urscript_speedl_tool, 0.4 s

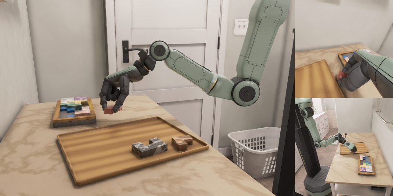R -129 243 809, -22 87 -45, -92 -3 40, 8, tips 19 38 148, 21 77 149, 8 52 81, -14 49 72. Base. Camera 316, 0 25 97, 100 1 0

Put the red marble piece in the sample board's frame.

speedl(in_tool([-0.055, 0.172, -0.059, 0.35, 0.01, -0.59]), a=5)
rq_move(255)
set_thumb([0.000, 0.000, 0.000])
set_index([0.000, 0.000, 0.000])
set_middle([0.000, 0.003, -0.007])
set_ring([0.000, 0.002, -0.007])
set_base([0.000, 0.000, 0.000])
